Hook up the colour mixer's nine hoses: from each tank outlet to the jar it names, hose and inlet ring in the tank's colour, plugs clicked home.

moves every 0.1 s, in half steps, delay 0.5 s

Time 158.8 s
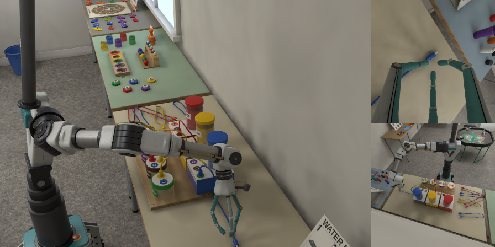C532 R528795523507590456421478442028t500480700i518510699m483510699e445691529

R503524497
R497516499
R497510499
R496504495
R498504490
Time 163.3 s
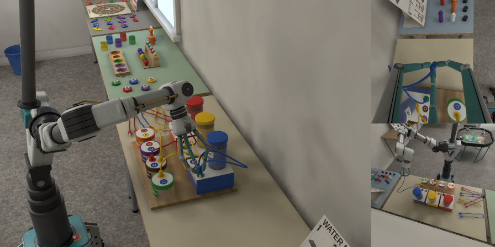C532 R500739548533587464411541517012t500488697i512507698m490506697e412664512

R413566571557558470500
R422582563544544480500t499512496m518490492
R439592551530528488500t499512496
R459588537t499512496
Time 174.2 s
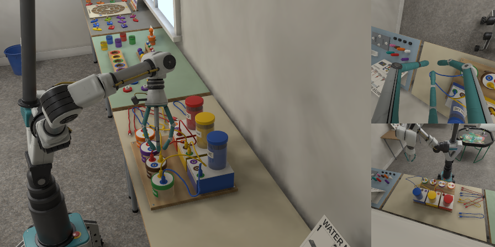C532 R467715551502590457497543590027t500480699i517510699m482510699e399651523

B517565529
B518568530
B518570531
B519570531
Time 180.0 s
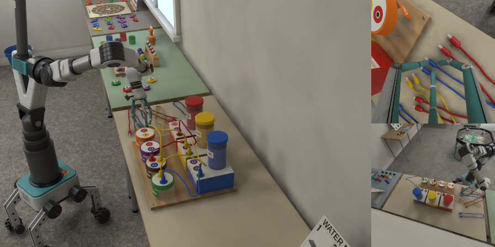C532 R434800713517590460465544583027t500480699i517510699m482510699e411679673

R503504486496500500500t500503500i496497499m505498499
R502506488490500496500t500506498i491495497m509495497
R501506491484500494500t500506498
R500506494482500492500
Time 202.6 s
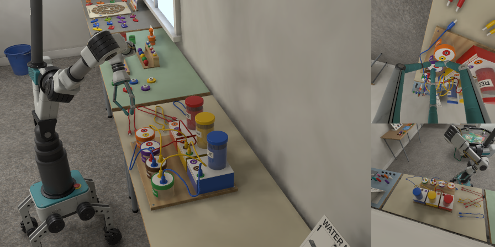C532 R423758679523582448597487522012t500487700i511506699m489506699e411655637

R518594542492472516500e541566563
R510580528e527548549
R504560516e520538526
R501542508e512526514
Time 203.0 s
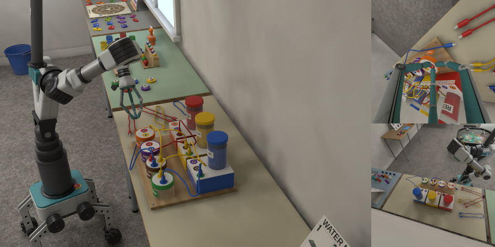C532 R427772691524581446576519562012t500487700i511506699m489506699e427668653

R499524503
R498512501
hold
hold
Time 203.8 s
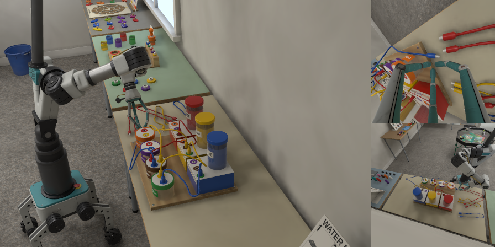C532 R431793699524581446563529572012t500487700i511506699m489506699e437684669

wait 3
R494494474
R487492449
R483490429
R483492427
R487506449
R494520474
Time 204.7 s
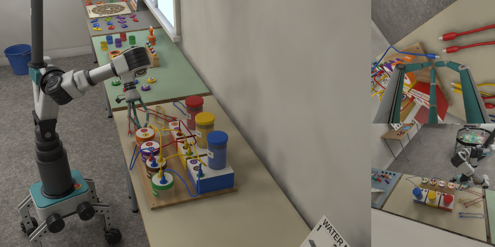C532 R431793699524581446563529572012t500487700i511506699m489506699e437684668

R495526493
R499522503501500502500e510522492
R501514508511506506500
R505510513524516510500
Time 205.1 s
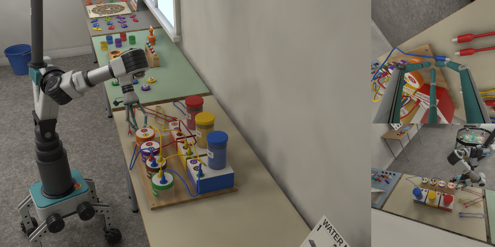C532 R429792689524581446563529572012t500487700i511506699m489506699e436683659

R509508516532522510500
R509508516535524511500i503503501
R510508518536524509500i505505502
R510508518536524509500i507506503
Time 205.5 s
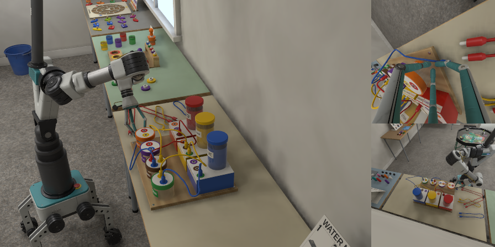C532 R429796685524581446563529572012t500487700i511506699m489506699e436685657

R508506518536524509500i509508505
R507504517537524506500i512509506
R505504517536524504500i514509506
R505506517538526504500i514509506
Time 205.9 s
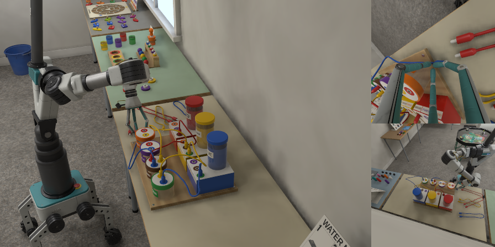C532 R429798688514589458569522569008t500487700i506502697m489506699e435688644

R506508519538526502500i512507505
R503504518538526502500t500502499i500499500
R499500518539524499500i494496497
R500502520538524497500i493495497m501500500
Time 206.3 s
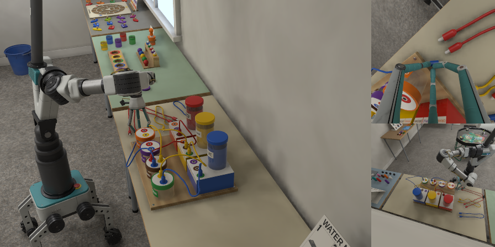C532 R430799693504597476577512562009t500486700i504503697m489506699e430693628

R500502520537524495500
R500502520537524495500t500499500
R500502520536524494500
R500502520536524494500
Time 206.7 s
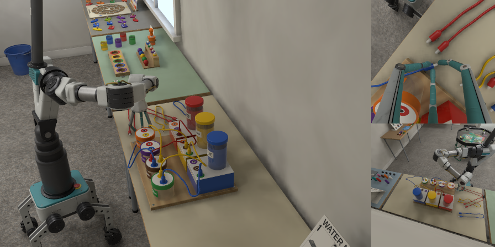C532 R431801697500600498586501551019t500487700i518511703m488506699e424701614

R500500520538516493500
R500498522539508490500
R502498521539502490500
R503498523535500490500e439548463
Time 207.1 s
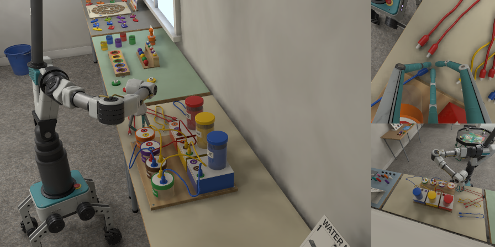C532 R432801702503598520592490537013t500488699i512507700m489506699e415710602

R503498523524500494500
R503498523
R501502519500500500500
R500506511494500500500t500498501i502501500m498501500
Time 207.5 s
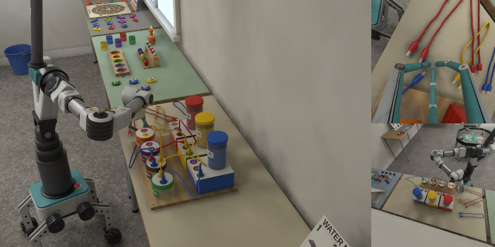C532 R433801706510591540595479524013t500487699i511507700m489506699e404721592

R498506505490500502500
R498504501488500503500t500497500i503501500m497502500
R497500499488500503500t500497500i503502500m497502500
R497500499488500503500t500498500i502501500m498501500
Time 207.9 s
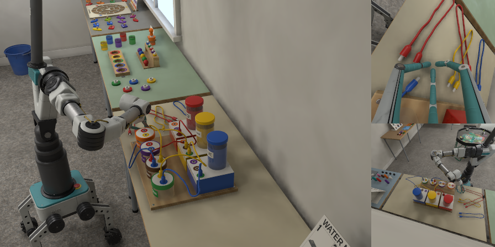C532 R434801711513583554594472520013t500487699i511507700m489506699e398726588

R496498502488500503500t500495500i503502500m496502500
R497500503488500503500t500494500
Rt500494500i502501500m497502500
R498500501t500495501m497502501
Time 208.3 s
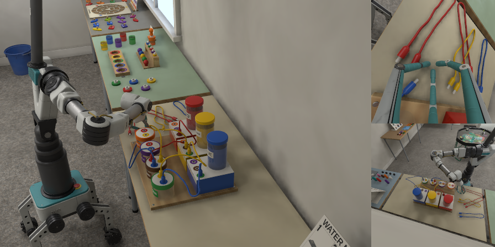C532 R434802712512586550594474521018t500485700i513508700m487507699e403722591

Rt500495501
Rm497501501
Rm497501501
Rt500496502
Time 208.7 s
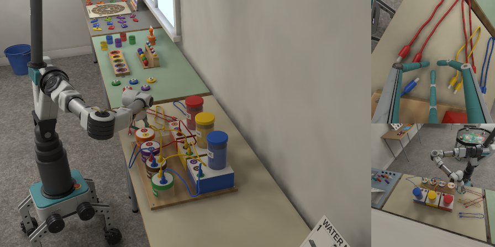C532 R434802711511589544595477523024t500482699i517510700m484509699e408718595

R496500502m496501501
R497500503
R499502507
R498502512t500495502
R499504513504500498500t500499501i499500500m500500501
R500504515507500497500m501500500
R500506511514500496500t500502499i498499499m502499499
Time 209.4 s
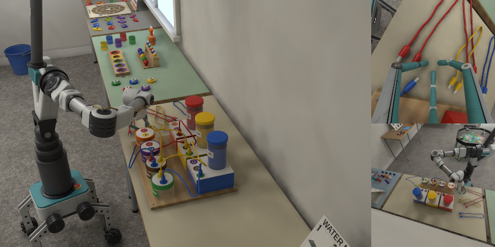C532 R434802711510590543595478523027t500480699i517510700m483511700e409717596

R499506509519500494500t500508498i491495497m508495497
R500506504521500493500t500512496i485491495m514492495
R498504505521500493500t500513496i484490494m516491494
R497500503516500496500t500510497i488493496m513493496
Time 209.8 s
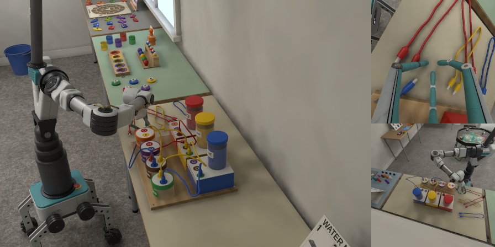C532 R434802713510590543595478523028t500479700i517510700m482510700e410716597

Rt500492503i510506504m492505504
hold
R499496503502500499500t500492503
Ri503502501
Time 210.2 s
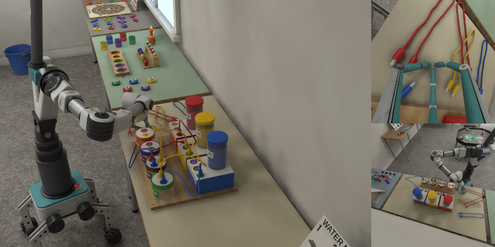C532 R435803715513584552594473521004t500490697i506504696m492504696e406720594

Rm498501501
R498498501t500496501i501501500m498501500
R497484499t500489501i506504500m493504500
R497464497497498499500t500488501m492505500
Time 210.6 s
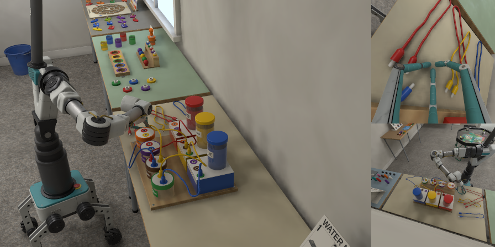C532 R435803715514581557594471519015t500487698i512507699m488507699e402723591

R498440490487492499500t500490500m495503500
R499426483471484497500t500499500
R502422473452474498500t500503500
R501424467438466498500t500504500
R503434460429460501500
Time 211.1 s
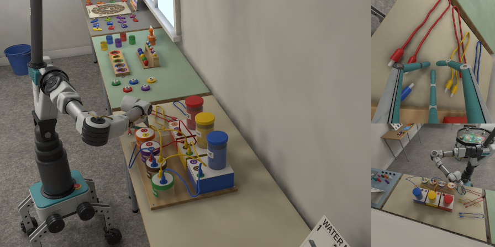C532 R435802715514581557594471519023t500482699i515509699m485509699e402723590

R502448458429456506500
R503468460430456510500e576406605
R502486464436460514500
R500510470449468513500
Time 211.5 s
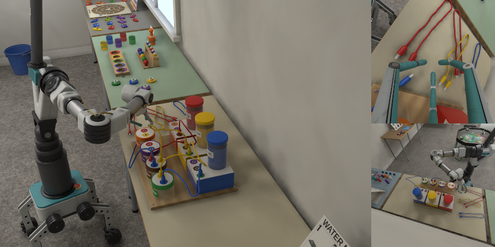C532 R435793713511586550592472527036t500474700i520512699m480512699e405719593

R501528476463476511500
R498538484479486507500
R498536490
R498526496
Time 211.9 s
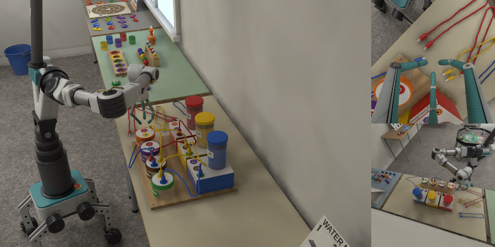C532 R435784702502600509580493559034t500477700i520512699m480512699e419700609

R497514499
hold
hold
hold
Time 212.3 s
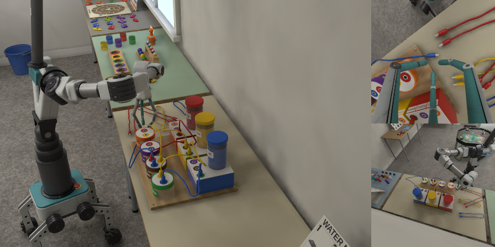C532 R435787696496599483569515570034t500477700i520512699m480512699e427694622

R487510495510496498500
R476520490520490496500
R465528484529486492500
R465530484529486492500
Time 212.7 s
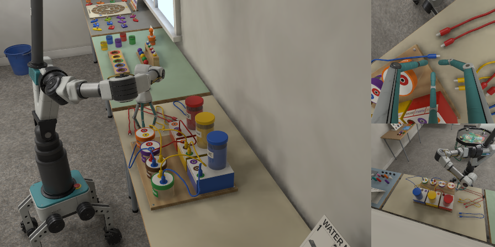C532 R435791695495598482569516571034t500477700i520512699m480512699e428694623

R475534491522492495500
R486536497
R494534502
R497528503t500502500i498499500m502499500
